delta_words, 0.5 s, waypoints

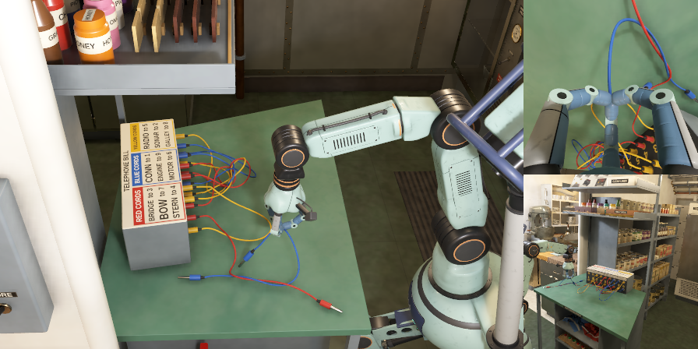R 65 1008 974, -3 100 1, -99 -3 -14, 0, tips 0 -7 133, 7 5 133, -7 5 133. Base. Camera 1112, 1 65 76, 100 -2 0

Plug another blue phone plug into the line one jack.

R right 57 down 12 away 34 cw 37 close 1t500510493i487491489m513491488 B500500500
